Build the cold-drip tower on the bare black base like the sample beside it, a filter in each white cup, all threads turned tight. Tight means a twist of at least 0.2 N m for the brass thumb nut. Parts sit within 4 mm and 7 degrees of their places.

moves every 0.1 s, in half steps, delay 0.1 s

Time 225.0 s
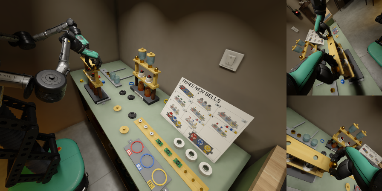C539 R427598444502600501585498553020t515529624i524563625m507565625r490541558l479540553e420570347 L390597488500600500432500573019t516471624i524438625m506436625r490459558l478460553e302572479

R498498499498414499500t500498500i500502500m500502500 L498500499500414500500t500501500i500498500m500498500
R499498497498390499500t500498500i500503500m500503500 L496498499501392498500t500502500i500497500m500498500
R499498497498384499500t500496500i500505500m500504500 L498496499501388498500t500505500i500493500m500495500r500500501l501500501e439516492
R500500500499386502500m500504500 L501498498501388498500t500505500i500492500m500495500r500500503l501501502
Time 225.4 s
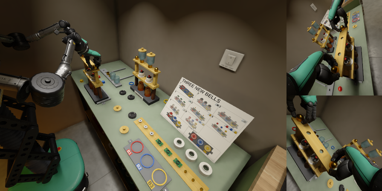C539 R426598444503600499540500592025t515526624i524566625m506568625r490540560l478540554e423569340 L390597488499600501402499521024t516474624i524435625m506434625r490460559l478460554e292575478

R500500500499388502500i500504500r500500502l501499502 L503500499499390497500t500503500i500495500r500499503l501501503
R502500501499386502500l501498503 L503500499499390497500r500499503
R500500500501388503500 L503500499501390498500t499500500r499499503l500500502
R497498501503422503500r500500502l500500502 L500500500500422500500r500500502l500500502
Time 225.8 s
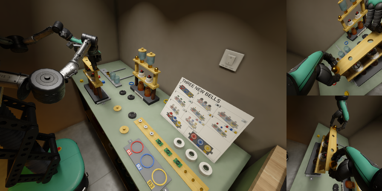C539 R427598443503600499460502592031t515524624i524570625m506570625r490539562l479539556e424565341 L390597488500600500418500443033t516477624i524429625m506429625r491459563l479461557e289578476

R497498501501466503500r500500502 L500498500r500500502
Rr500500502l500500502 Lr500500502l500500502
Rr500500502 L499500497502500501500
Rl500500502
